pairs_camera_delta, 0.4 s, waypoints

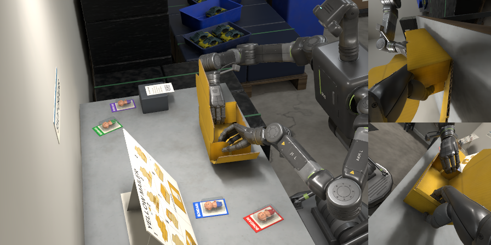R 138 -20 1845, 4 79 62, 14 60 -78, 25, tips 16 31 122, 21 71 125, 4 72 125, -12 72 122, -28 70 109. L 144 92 1651, -81 53 24, 13 57 -81, 0, tips 16 -43 123, 21 -55 125, 4 -55 125, -13 -55 122, -27 -53 109. Base. Camera 1085, -5 -81 -58

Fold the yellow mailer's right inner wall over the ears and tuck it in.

R: position x=-2 y=-2 z=+4 rotation rx=-12.0 ry=+1.5 rz=-0.8 grip=-20 thumb thumb_x=+1 thumb_y=+11 thumb_z=-3 index index_x=-1 index_y=-11 index_z=-2 middle middle_x=+0 middle_y=-8 middle_z=-2 ring ring_x=+0 ring_y=-2 ring_z=-1 little little_x=+1 little_y=-3 little_z=+0 | L: position x=-3 y=+8 z=+2 rotation rx=-0.4 ry=-0.5 rz=+0.2 thumb thumb_x=+4 thumb_y=-14 thumb_z=-5 index index_x=+0 index_y=+10 index_z=-4 middle middle_x=+1 middle_y=+4 middle_z=-2 ring ring_x=+0 ring_y=+2 ring_z=-1 little little_x=+0 little_y=+0 little_z=+0 | base forward=+0 left=+0 turn_left=+0.0
